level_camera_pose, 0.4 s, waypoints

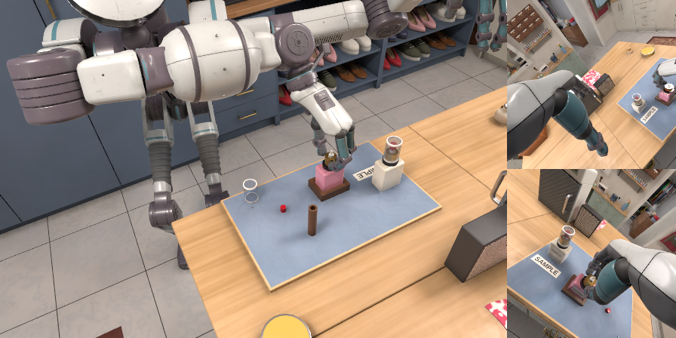R 119 605 648, -1 100 0, 57 1 -82, 27, tips 21 36 152, 34 83 154, 9 85 154. L 394 372 745, 0 100 0, -13 0 99, 119, tips 21 14 152, 30 -130 154, 6 -130 154. Camera 1606, -6 70 71, 100 8 0
R530651412499600500557501418027t500500500i500500500m500500500 L598593436500600500487500599119t500500500i500500500m500500500

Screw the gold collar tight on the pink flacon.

R530651412500600501597500474026t500499500i500499500m500498500 L599593436500600500487500599119
